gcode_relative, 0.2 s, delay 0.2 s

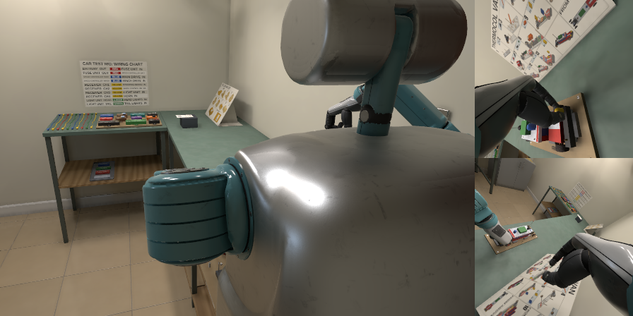R 502 -299 332, 0 1 -100, 95 30 0, 8, tips 16 30 124, 15 63 125, 7 44 75. L 568 -92 57, 31 17 -94, -49 87 -1, 2, tips 16 -34 125, 16 -57 126, 6 -44 67. Base. Camera -263 300 600, 88 -32 -35, -33 -94 4

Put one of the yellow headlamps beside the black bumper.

T1 G91 G1 X0.0 Y0.0 Z0.0 A0.0 B0.0 C0.0 S8.1
T2 G91 G1 X0.0 Y0.1 Z-3.2 A0.0 B0.0 C0.0 S0.3
